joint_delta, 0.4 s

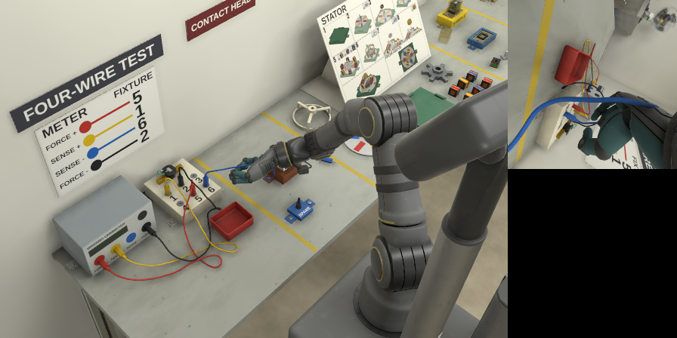R joints 36 34 12 113 86 63 141, 540 -21 101, 90 20 -39, -21 98 1, 8, tips 15 25 90, 15 54 91, 5 36 62. Torso joints 503. Base. Camera -186 640 1130, 49 -49 -72, -71 -70 -1

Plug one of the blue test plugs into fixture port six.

R549419445530377563457501t500500500i500500500m500500500 B500500500
